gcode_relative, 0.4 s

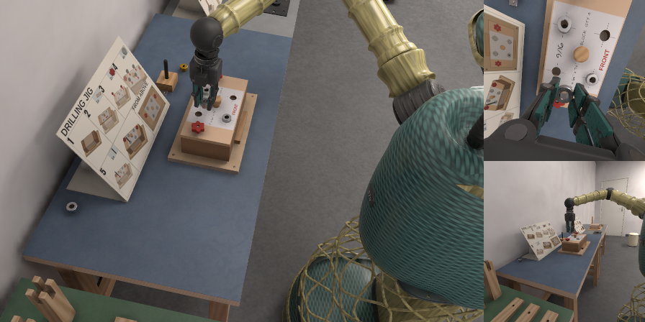R 668 -293 197, 1 0 -100, -98 21 -1, 27. Base. Camera 560 636 1115, -2 -61 -79, -99 -7 7

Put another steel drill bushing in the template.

G91 G1 X-59.1 Y-84.5 Z-7.5 A-0.2 B0.2 C-4.6 S0.0
